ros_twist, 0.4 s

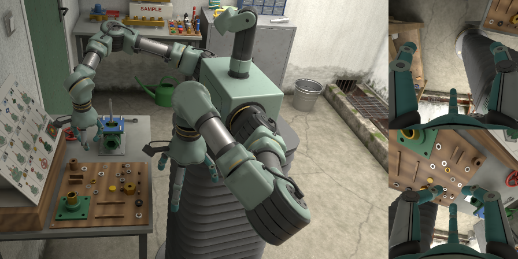R 498 -147 191, -3 -7 -100, -18 -98 8, 41, tips 0 -31 146, 24 14 146, -24 14 146. L 278 299 366, 0 0 -100, 50 -87 0, 142, tips 0 82 147, 71 -41 147, -71 -41 147. Base. Camera 487 890 967, -29 -77 -57, -95 29 9

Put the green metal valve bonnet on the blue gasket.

right_twist: {linear: {x: 0.101, y: 0.191, z: -0.083}, angular: {x: 0.09, y: -0.04, z: 0.02}}
right_gripper: {position: 0.044}
right_thumb: {thumb_x: 0.000, thumb_y: -0.008, thumb_z: 0.004}
right_index: {index_x: 0.017, index_y: 0.009, index_z: 0.008}
right_middle: {middle_x: -0.014, middle_y: 0.008, middle_z: 0.007}
left_twist: {linear: {x: 0.001, y: 0.001, z: 0.000}, angular: {x: 0.00, y: 0.00, z: 0.00}}
left_gripper: {position: 0.142}
left_thumb: {thumb_x: 0.000, thumb_y: 0.000, thumb_z: 0.000}
left_index: {index_x: 0.000, index_y: 0.000, index_z: 0.000}
left_middle: {middle_x: 0.000, middle_y: 0.000, middle_z: 0.000}
cmd_vel: {linear: {x: 0.000, y: 0.000}, angular: {z: 0.000}}
